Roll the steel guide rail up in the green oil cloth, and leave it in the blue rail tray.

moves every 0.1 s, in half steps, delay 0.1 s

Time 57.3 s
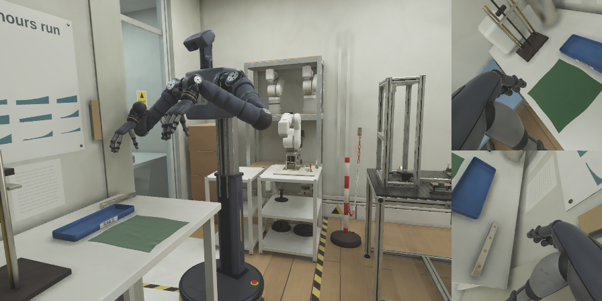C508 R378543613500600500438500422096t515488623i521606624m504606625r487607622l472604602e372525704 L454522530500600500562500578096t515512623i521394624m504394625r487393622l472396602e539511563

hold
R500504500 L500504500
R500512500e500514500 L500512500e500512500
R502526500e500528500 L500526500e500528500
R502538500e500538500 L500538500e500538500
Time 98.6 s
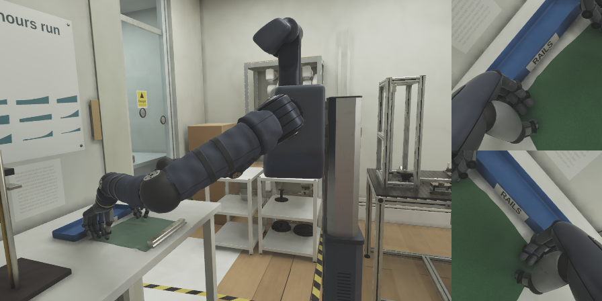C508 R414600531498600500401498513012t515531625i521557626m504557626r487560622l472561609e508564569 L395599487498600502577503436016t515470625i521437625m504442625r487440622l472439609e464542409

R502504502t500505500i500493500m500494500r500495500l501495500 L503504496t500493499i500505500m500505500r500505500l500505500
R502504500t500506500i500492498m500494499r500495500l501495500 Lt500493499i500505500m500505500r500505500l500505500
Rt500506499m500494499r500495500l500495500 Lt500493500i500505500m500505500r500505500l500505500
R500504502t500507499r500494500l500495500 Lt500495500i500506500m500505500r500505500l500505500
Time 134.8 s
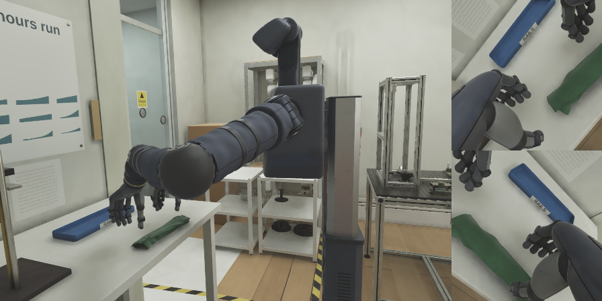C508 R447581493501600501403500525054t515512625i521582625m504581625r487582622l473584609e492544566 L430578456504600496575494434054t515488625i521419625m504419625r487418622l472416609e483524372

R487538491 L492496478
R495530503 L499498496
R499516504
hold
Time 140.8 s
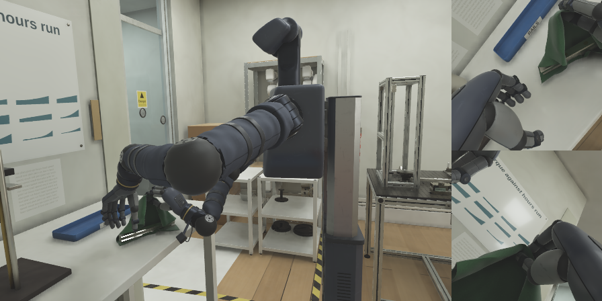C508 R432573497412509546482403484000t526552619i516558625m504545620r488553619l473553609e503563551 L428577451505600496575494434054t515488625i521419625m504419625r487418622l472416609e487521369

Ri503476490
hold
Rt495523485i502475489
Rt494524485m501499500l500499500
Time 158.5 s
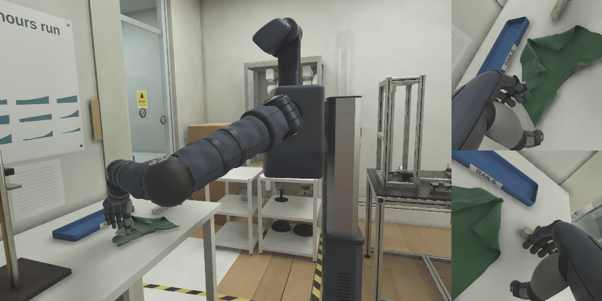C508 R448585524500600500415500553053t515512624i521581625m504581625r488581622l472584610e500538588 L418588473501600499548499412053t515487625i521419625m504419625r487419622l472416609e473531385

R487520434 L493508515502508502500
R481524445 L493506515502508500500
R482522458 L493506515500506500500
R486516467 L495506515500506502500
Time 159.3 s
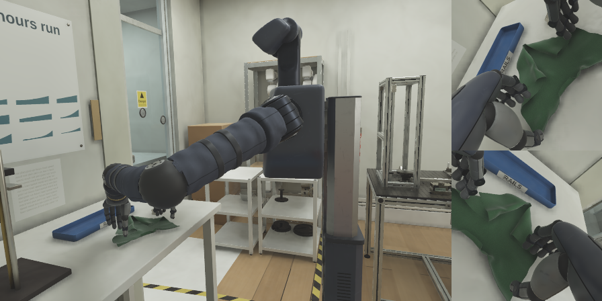C508 R443591507500600500417500556053t515512624i521581625m504581625r488581622l472584610e493543569 L416591477500600500540500408053t515487625i521419625m504419625r487419622l472416609e470534390

R502508498 L500508502t500496500i500504500m500504500r500504500l500504500
R502518498 L497516505502500500500i500505500m500505500r500505500l500505500
R502526498502500500500e503506496 L496524507t500496500i500505500m500505500l500505500
R502528500502500502500e503506496 L496528507502500500500t500496500i500502500m500501500
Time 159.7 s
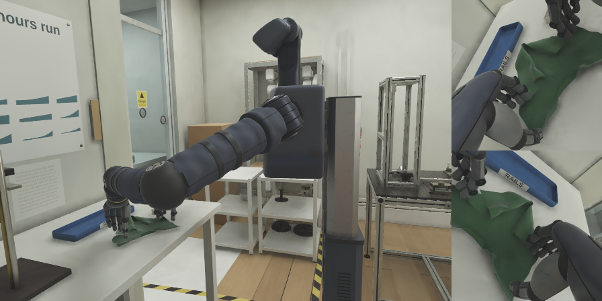C508 R444593507500600500417500556053t515512624i521581625m504581625r488581622l472584610e493544569 L416593478499600501540501408046t515484625i521423625m504423625r487423622l472420609e470535391

R502528500e502508498 L497528505t500489498i500505499m500502499
R502524500e504510499 L500524502t500498500i500502500m500501500
R502518500 L500518500t500502500i500499500
R500512500 L500512500
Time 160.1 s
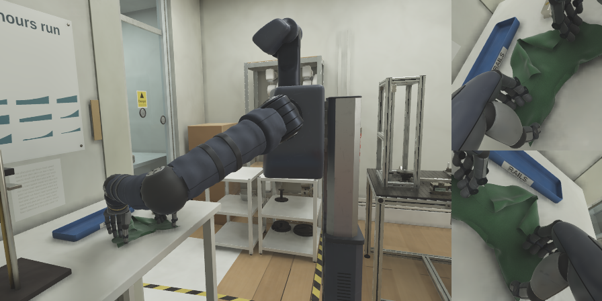C508 R444599507499600501417498556053t515512624i521581625m504581625r488581622l472584610e494546569 L415599479499600501540501408037t515478624i521426625m504425625r487423622l472422609e470537393

R500508500 L500508500i500499500
Lt500502500
hold
Lt500502500
Rt500505500i500496500m500496500r500496500l500497500 Lt500497500i500504500m500504500r500505500l500504500
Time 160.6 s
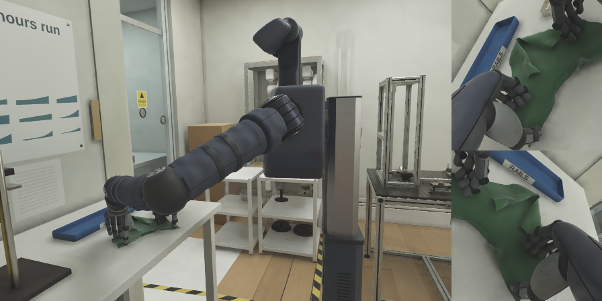C508 R444600507499600500417499556053t515512624i521581625m504581625r488581622l472584610e494547568 L415600479499600501540501408041t515481624i521425625m504425625r487424622l472422609e470538393

R502502500t500506500i500495500m500495500r500495500 Lt500496500i500505500m500505500r500506500l500505500
R502502498i500495500m500495500r500495500l500497499 L501504496502500500500i500505500m500505500r500506500l500505500
R502504498t500505500i500495500m500495500r500495500l500497499 L503504495t500496500i500505500m500505500r500506500l500505500
R502504498i500495500m500495500r500495500l500496500 L503504495t500496500i500505500m500505500r500506500l500505500
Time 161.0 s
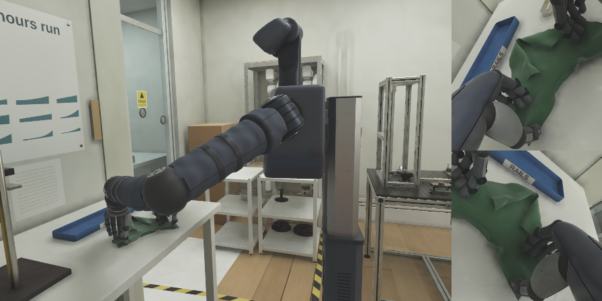C508 R444600507499600500417499556044t515517624i521576626m504576625r488576622l472580609e494547568 L415600479499600502540502409034t515479624i521430625m504430625r487429622l472427609e470538393

R504502499t500504500i500495500m500495500r500495500l500494500 L503504496t500497500i500505500m500505500r500506500l500505500
R505502497t500504500i500495500m500495500r500495500l500494500 L501504496t500497500i500505500m500505500r500506499l500505500
Rt500504500i500495500m500495500r500495500l500495500 L501504494t500496500i500505500m500505500r500506499l500505500
R504502499t500503500i500495500m500495500r500495500l500495500 L503504495i500505500m500505500r500506500l500505500
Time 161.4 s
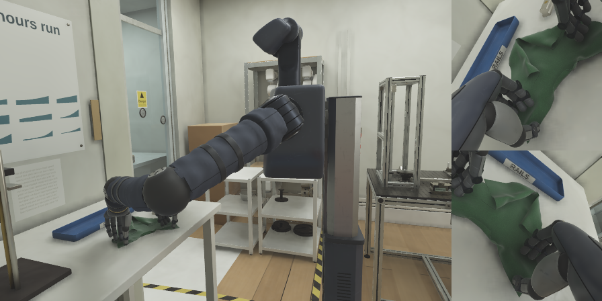C508 R445600506499600500417499556032t515521624i521569626m504569625r488569622l472573609e494547568 L416600478499600502540502409023t515474624i521437625m504437625r487438622l472434609e470538392

R505502497t500504500i500494500m500495500r500494500l500495500 L503504495t500496500i500505500m500505500r500505500l500505500
R505502497t500504500i500494500m500495500r500494500l500495500 L501504494t500496500i500505500m499505500r500505500l500505500
R505502497t500503500i500494500m500495500r500494500l500495500 L502504492t500496500i500505500m499505500r500505500l500505500
Rt500503500i500494500m500495500r500494500l500495500 L502504492t500496500i500505500m500506500r500505500l500505500
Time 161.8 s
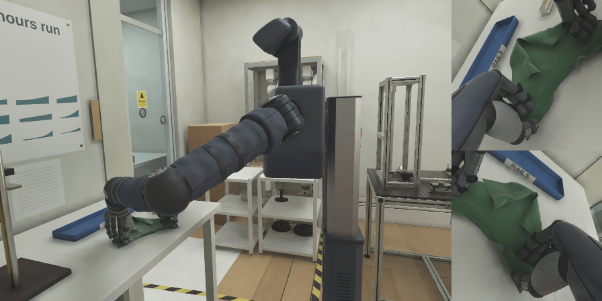C508 R446600506499600500417499556021t515526624i521562626m504562625r488562622l472567609e495547568 L416600477499600502540502408011t515470624i521443626m504443626r487445622l472441609e471537391

R502502498t500503501i500494500m500495500r500494500l500495500 L503504495t500496501i500506500m500506500r500505500l500505500
R505502497t500504500i500494499m500495500r500494500l500495500 L503504495t500496501i500506500m500506500r500505500l500506500
R505502497t500505500i500494500m500495500r500494500l500495500 Lt500495500i500506499m500506500r500504500l501506500
R505504497t500505500i500495500m500495500r500494500l500495500 Lt500494500
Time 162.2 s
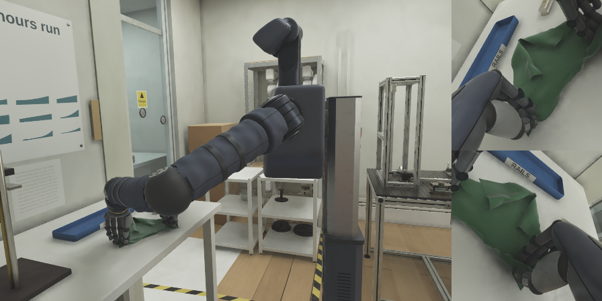C508 R447600505499600500417499556011t515530624i521555626m504556625r488555622l472561609e495548567 L417600476499600502540502409001t515465625i521448626m504450626r487450622l472447609e472537390

R503502496t500504500i500494499m500495500r500494499l500495500 L500504498t500493499i500503499
R502502498t500505500i500494498m500495500l501495500 Lt500492499m500501499
R502502498t500505500m500495500l501495500 Li499501500
Rt500505500r500499500l500495500 Lt501487496i499506498m501504498
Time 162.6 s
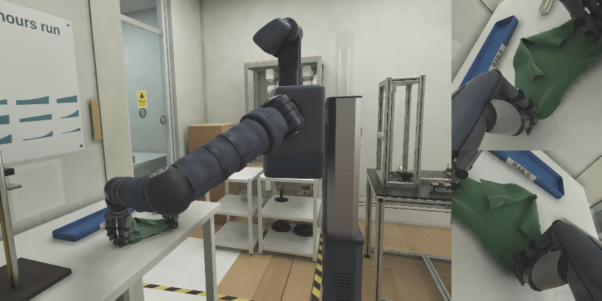C508 R448600504498600500417498556000t515536624i522549625m504550626r487548621l472554609e495548567 L417599475499600502540502409000t515462626i522451625m504452626r487453622l473451609e472537389

Rt500506500l500496500 Lt502480492i498510496m501506497
Rt500503499i499499499 Lt503474489i498513494m501508495
R498496502500500498500t501511496i498494498m501496498 L498498502498500500500m501508496
R497488504t502519493i498489496m501494497 L498490502496500497500t503477490i498509496
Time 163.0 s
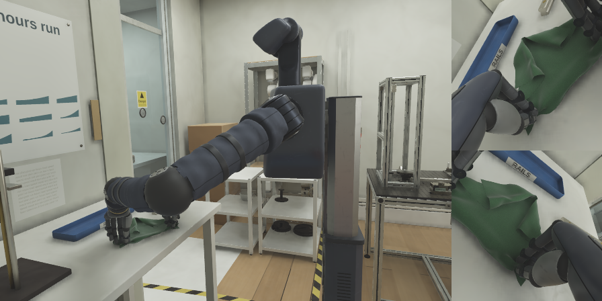C508 R448599504499600500417499556000t515538625i522551625m504548626r487547621l472549609e495548567 L417600475499600502540502409000t515457624i523456623m504452626r487453622l473451609e472537389

R494476507498500498500t503524490i498486494m501493496 L495476505
R494466509 L494464509t503481492
R491460513500500500500e491476513 L491458513
R489460514e489474512 L489462514
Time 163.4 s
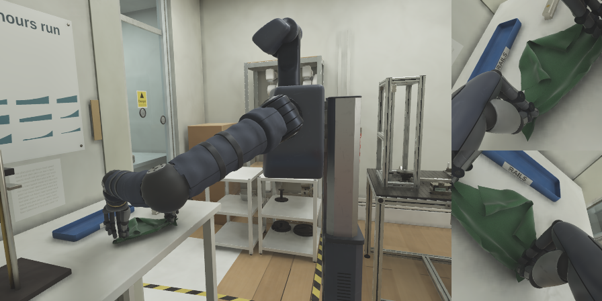C508 R447594506500600500417500556000t514539624i518551625m504547626r487547621l473549609e494546568 L416594477500600501540501408000t513455623i523456623m505452626r487453622l473451609e470536390

R492476509 L492478509
L497492504
hold
hold
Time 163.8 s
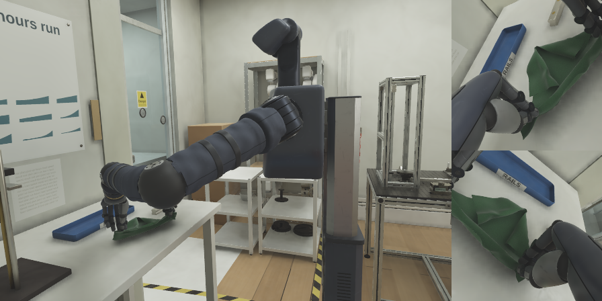C508 R446590507500600500417500556000t514539624i518551625m504547626r487547621l473549609e493543570 L414590478500600501540500408000t514454623i523456624m505452626r487453622l473451609e469534392

R500498500
hold
R498500502
L500500500
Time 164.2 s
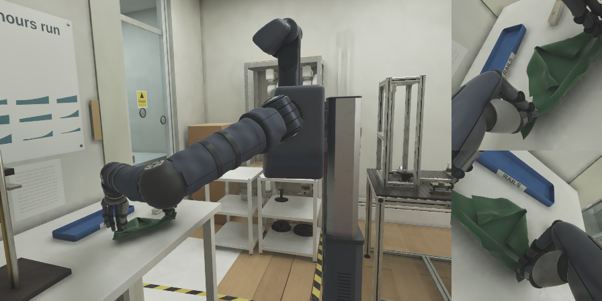C508 R446590507500600500417500556000t514539624i518551625m504547626r487547621l473549609e493543570 L414590478500600501540501408000t514454623i523456624m505452626r487453622l473451609e469534392

hold
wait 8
R498498502 L500496500
R491484506503496505500 L496484501503496505500
R482466511509490508500 L491466504507492507500
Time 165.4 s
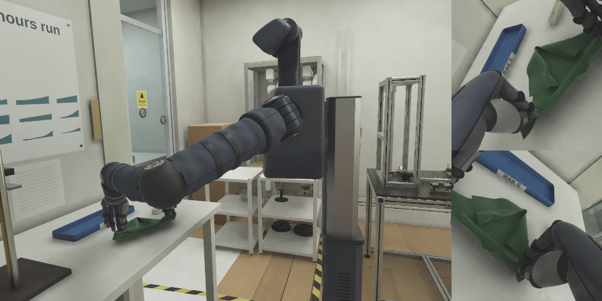C508 R445590507500600500417500556000t514539624i518551625m504547626r487547621l473549609e493543570 L414590478500600501540500408000t514454623i523456624m505452626r487453622l473451609e469534392

R474452515512486513500 L487452505510488510500e503482486
R467442520513482515500 L482442509512484513500
R465440523515482515500 L480438508513482515500
R462442525513482515500t504523491 L480438510513484515500
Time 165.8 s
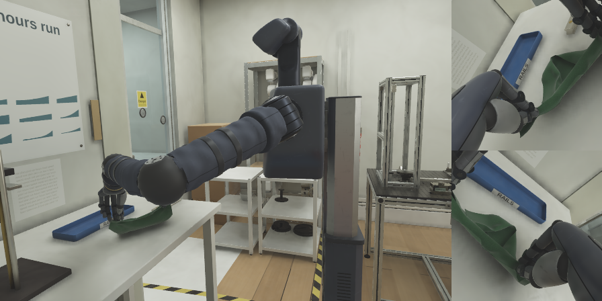C508 R439580511491599507413489547000t514539624i518551625m504547626r487547621l473549609e491536573 L411580480492599507548510413000t514454623i523456624m505452626r487453622l473451609e469531389

R460444527513482515500e497456526 L477438512513484515500
R457446530513484515500e498452528 L474440515513482515500
R455450530511484517500 L472442519511484515500
R452452533509486516500 L469444520511484517500
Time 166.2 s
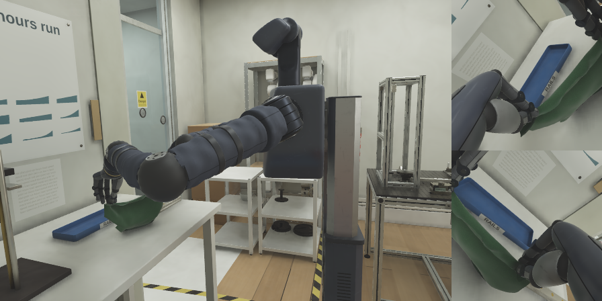C508 R430568517479596516409474534000t514539624i518551625m504548626r487547621l473549609e490526578 L406567482480597515557524421000t514454623i523456624m505452627r487453622l473451609e470529388

R450454535509486516500 L467446522511484517500
R450456535509486516500 L469450524511484517500
R450458533509486516500e509470526 L467450524509484516500
R452458533509486516500 L469454524509486516500
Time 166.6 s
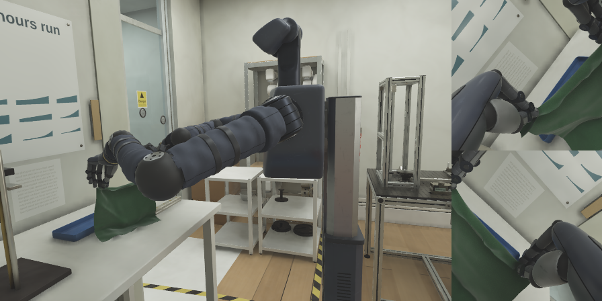C508 R419557524466592520410462522000t514539624i518551625m504548626r487547621l473549609e491520584 L398555487467592520562537431000t513454623i523456624m505452627r487453622l473451609e467530391

R459464530508488512500 L471458521509488514500
R469472522506490509500 L478468516506490511500
R483484511 L488482508503494507500
R495494503 L498494502
